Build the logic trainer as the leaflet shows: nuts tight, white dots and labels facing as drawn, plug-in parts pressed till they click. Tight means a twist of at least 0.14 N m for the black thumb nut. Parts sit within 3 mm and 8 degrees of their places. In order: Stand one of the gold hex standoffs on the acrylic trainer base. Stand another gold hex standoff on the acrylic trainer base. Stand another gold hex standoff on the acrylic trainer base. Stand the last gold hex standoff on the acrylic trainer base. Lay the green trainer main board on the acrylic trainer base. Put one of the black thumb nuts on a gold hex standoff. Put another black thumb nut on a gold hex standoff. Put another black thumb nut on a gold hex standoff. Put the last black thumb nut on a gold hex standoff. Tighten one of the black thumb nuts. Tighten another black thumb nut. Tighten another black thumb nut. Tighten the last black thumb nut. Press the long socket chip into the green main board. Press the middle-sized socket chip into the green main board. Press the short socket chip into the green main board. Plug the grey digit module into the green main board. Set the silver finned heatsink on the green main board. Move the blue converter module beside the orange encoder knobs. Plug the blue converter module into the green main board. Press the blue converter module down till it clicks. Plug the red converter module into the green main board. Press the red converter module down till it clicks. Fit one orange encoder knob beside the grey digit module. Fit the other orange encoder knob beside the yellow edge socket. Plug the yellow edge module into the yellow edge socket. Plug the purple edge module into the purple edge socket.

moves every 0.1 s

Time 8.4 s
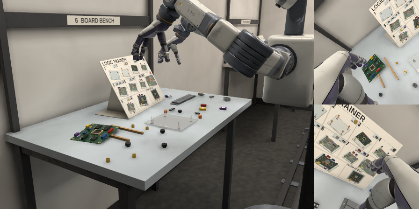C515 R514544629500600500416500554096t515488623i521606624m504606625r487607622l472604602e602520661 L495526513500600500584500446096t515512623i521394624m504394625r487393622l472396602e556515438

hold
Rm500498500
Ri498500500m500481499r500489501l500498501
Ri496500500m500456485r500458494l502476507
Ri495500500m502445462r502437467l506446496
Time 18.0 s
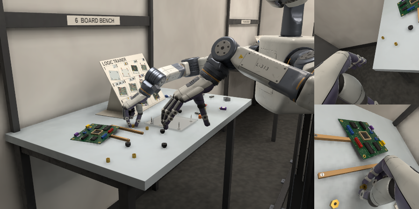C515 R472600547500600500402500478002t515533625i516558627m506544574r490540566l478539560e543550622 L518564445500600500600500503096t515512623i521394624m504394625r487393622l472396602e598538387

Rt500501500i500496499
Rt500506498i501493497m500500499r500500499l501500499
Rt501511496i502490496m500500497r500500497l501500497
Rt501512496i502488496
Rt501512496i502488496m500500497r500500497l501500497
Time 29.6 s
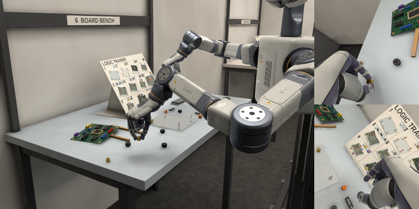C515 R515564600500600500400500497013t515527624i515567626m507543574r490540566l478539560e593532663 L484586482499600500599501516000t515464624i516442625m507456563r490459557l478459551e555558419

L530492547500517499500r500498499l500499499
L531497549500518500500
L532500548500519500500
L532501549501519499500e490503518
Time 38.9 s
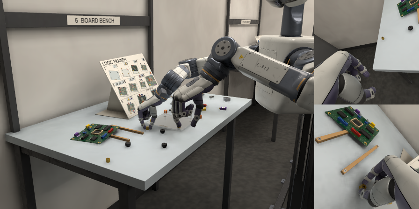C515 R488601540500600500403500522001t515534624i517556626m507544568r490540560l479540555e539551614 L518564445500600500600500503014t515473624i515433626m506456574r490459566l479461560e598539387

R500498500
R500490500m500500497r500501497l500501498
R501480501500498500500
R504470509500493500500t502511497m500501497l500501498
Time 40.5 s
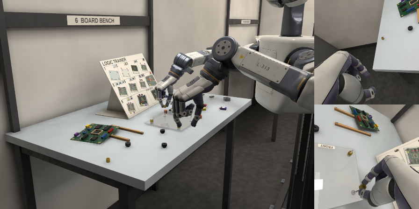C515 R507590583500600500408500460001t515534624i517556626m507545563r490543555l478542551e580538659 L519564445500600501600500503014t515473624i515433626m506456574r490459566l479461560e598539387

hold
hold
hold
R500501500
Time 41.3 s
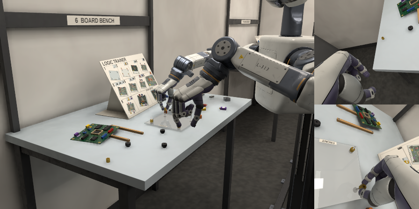C515 R507593583500600500409500459001t515534624i517556626m507545563r490543555l478542551e581539659 L518564445500600500600500503014t515473624i515433626m506456574r490459566l479461560e598539387

R500506500
R500506500
R500505500
R500505500
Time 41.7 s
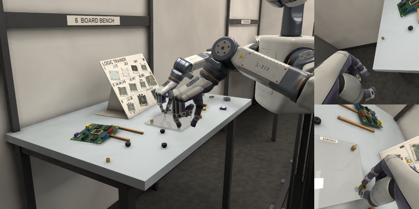C515 R507595583500600500409500459001t515534624i517556626m507545563r490543555l478542551e581540659 L518564445500600500600500503014t515473624i515433626m506456574r490459566l479461560e598539387

R500505500t502512496i501489496
R500506500
R500506500
R500506500
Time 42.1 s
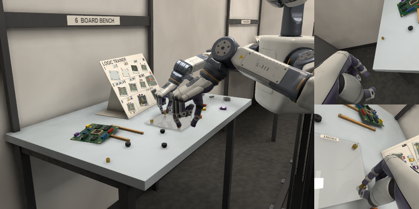C515 R507597583500600500409500459001t515534624i516556626m507545563r490543555l478542551e581541658 L518564445500600500600500503014t515473624i515433626m506456574r490459566l479461560e598539387

R500505500
R500504500
hold
hold
hold
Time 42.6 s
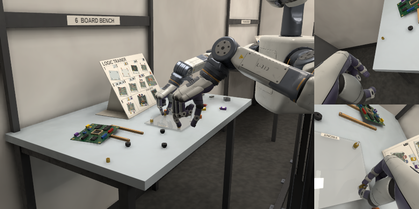C515 R507599583500600500409500459001t515534624i516556626m507545563r490543555l478542551e581541658 L518564445500600500600500503014t515473624i515433626m506456574r490459566l479461560e598539387

R500499501t501506498i501494498
Rt500499500i500499500
R500499500t500498500i500502500
Rt500496500i499504500
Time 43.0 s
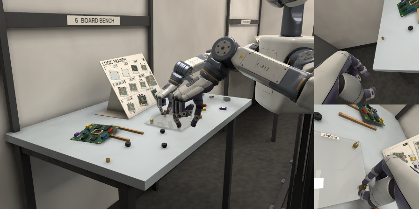C515 R507598583500600500409500459004t515532624i516558626m507545563r490543555l478542551e581541659 L518564445500600500600500503014t515473624i515433626m506456574r490459566l479461560e598539387

Rt500492500i499510499m500500502r500499502l500499501
Rt500493500m500497504r500496504l500500503
Rt500498500m500499507r500499505l500499504
Ri500502500m500500504r500499503l501497504
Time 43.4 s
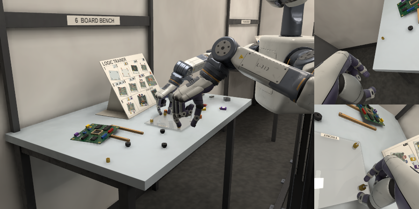C515 R507598583500600500409500459014t515526624i515567625m507543568r490541560l478541554e581541658 L518564445500600500600500503014t515473624i515433626m506456574r490459566l479461560e598539387

Rm500500503r500501505l501498505
R500494500m500500502 L495503501500501500500i500501500
R500485501500501500500 L487507504
R501473504500505500500m500500502r500500502l500500502 L476512508500505500500
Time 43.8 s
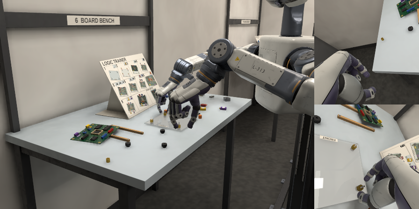C515 R507594584500600500408500461013t515527624i515568625m507543570r490541564l479539559e581540659 L515566446500600501600500501014t515473624i515434626m506456574r490459566l479461560e596540387

R504463509500510500500m499500502 L466517512500511500500
R507458516500514499500m499500502r500499501 L460520513500516500500
R510456522500517500500m500500502r500499501 L458521513500518500500
R511458524500518500500 L459519513500518501500
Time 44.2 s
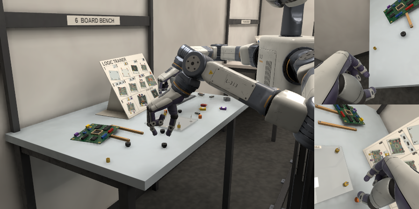C515 R510577591500600500402500480013t515527624i515568625m506543573r490540566l478539560e585535661 L499573451501600500598499479013t515473624i515434626m506456574r490459566l479461560e584547392

R512461525500517500500m500501502 L461519513500519501500
R511467523500513499500 L462518513500519501500e473510518
R509474519500509499500 L462518512500519501500
R506483512 L462518512500518501500
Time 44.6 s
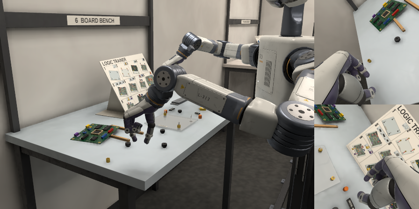C515 R514565599500600500400500497013t515527624i515568625m506543574r490540566l478539560e591532663 L483581456500600500589500454013t515473624i515434626m506456574r490459566l479461560e573552400

R503493506500502500500 L461520513500518500500
L460520513500518501500
L459519513500518501500
L464517512500514501500
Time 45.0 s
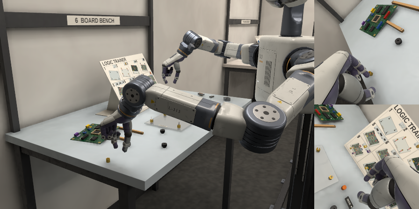C515 R515564600500600500400500498013t515527624i515568625m506543574r490540566l478539560e593531663 L467589461501600500574500433013t515473624i515434626m506456574r490459566l479461560e559556412

L471513510500509501500
L482510506499505501500
R500499500 L492504502
hold
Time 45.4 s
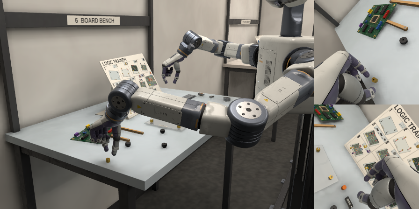C515 R515564600500600500400500498013t515527624i515568625m506543574r490540566l478539560e593531663 L460592463500600500570500428013t515473624i515434626m506456574r490459566l479461560e552556421

hold
hold
L496505503500499500500
L493510506500498500500
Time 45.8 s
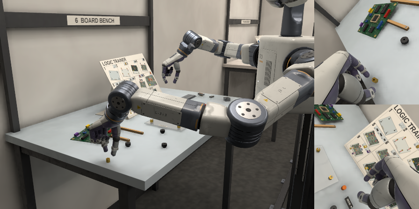C515 R515564600500600500400500498013t515527624i515568625m506543574r490540566l478539560e593531663 L459593464500600500571500429013t515473624i515434626m506456574r490459566l479461560e552556421

L494514507501497500500
L496515505
L498515502500499500500
L499514501
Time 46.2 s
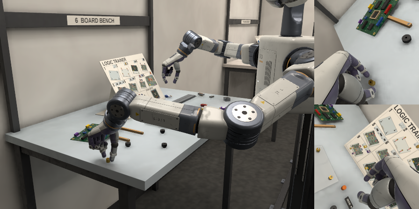C515 R515564600500600500400500498013t515527624i515568625m506543574r490540566l478539560e593531663 L458599466500600500572500431013t515473624i515434626m506456574r490459566l479461560e551559424

L500509500
L500504500
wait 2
Lt500496500i500505500
hold
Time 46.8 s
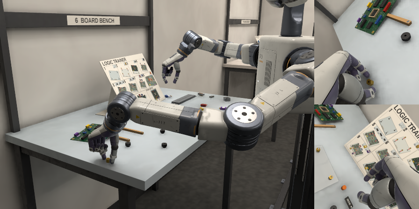C515 R515564600500600500400500498013t515527624i515568625m506543574r490540566l478539560e593531663 L458600466500600500572500431012t515472624i515434626m506456574r490459566l479461560e551559424

Lt500496500i501506500
Lt500497500i501506500
Lt500497501i501506500
Lt500497500i501507499
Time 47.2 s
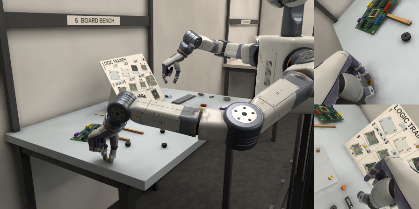C515 R515564600500600500400500498013t515527624i515568625m506543574r490540566l478539560e593531663 L458600466499600500572501431005t515468624i516441626m506456574r490459566l479461560e551559424

Lt500496500i501507499
Lt500498499i500503499
Lt500493498i501507498m500500499l500500499
Lt501489497i502511496m500500497r500500497l500500497
